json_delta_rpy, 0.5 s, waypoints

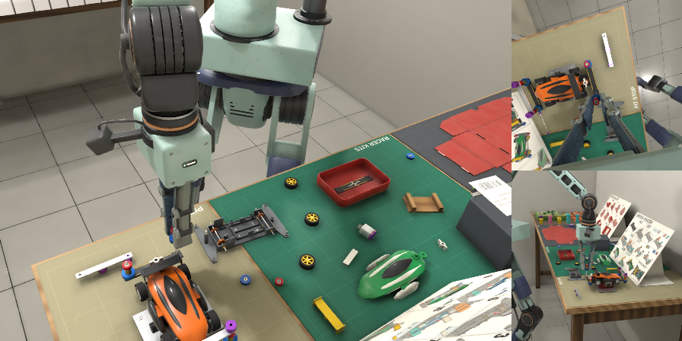R 541 29 99, 0 0 -100, -71 -70 0, 18. Base. Camera 951 201 576, -76 -12 -64, -21 97 6

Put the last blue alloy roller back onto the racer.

{"arm": {"position": {"x": 0.3, "y": -0.3, "z": -6.4}, "grip": 0.00}}
